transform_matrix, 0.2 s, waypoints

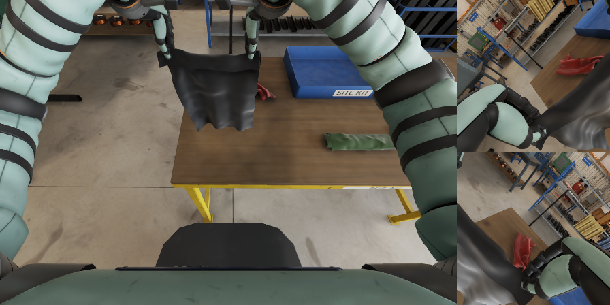R 496 -49 333, -2 3 -100, 100 2 -2, 0, tips 13 32 104, 17 44 105, 4 45 105. L 496 136 333, -2 -3 -100, -100 2 2, 1, tips 13 -32 103, 17 -45 104, 4 -47 105. Base. Head 0 55. Camera 100 0 556, 51 0 -86, 0 -100 0
right matrix: -0.019 1.000 -0.020 0.496 0.999 0.020 0.032 -0.049 0.032 -0.019 -0.999 0.333; gripper: 0.000; thumb: 0.013 0.032 0.104; index: 0.017 0.044 0.105; middle: 0.004 0.045 0.105
left matrix: -0.017 -1.000 -0.020 0.496 -0.999 0.017 -0.029 0.136 0.029 0.020 -0.999 0.333; gripper: 0.001; thumb: 0.013 -0.032 0.103; index: 0.017 -0.045 0.104; middle: 0.004 -0.047 0.105
base: 0.000 0.000 0.000
head: 0.000 0.959

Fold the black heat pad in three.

right matrix: -0.018 0.999 -0.033 0.451 0.999 0.019 0.034 -0.049 0.035 -0.032 -0.999 0.332; thumb: 0.015 0.045 0.099; index: 0.017 0.036 0.102; middle: 0.004 0.041 0.103
left matrix: -0.017 -0.999 -0.033 0.451 -0.999 0.018 -0.031 0.137 0.031 0.032 -0.999 0.331; gripper: 0.000; thumb: 0.014 -0.043 0.099; index: 0.017 -0.038 0.101; middle: 0.004 -0.043 0.103
base: 0.000 0.001 0.000
